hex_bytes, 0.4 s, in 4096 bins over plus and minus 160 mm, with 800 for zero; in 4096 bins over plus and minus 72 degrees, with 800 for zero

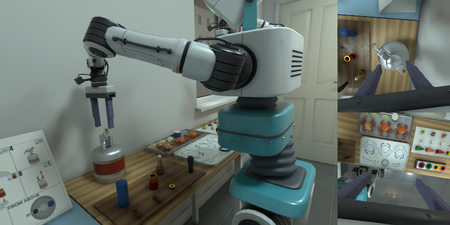R 313 -41 1110, 0 100 0, 66 0 75, 128. L -290 200 812, 0 100 0, -87 0 49, 69. Base. Camera 441, -1 20 98, 100 6 0

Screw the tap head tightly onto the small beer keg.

8008008008008008000007FB7FDA477FB800609759800800800
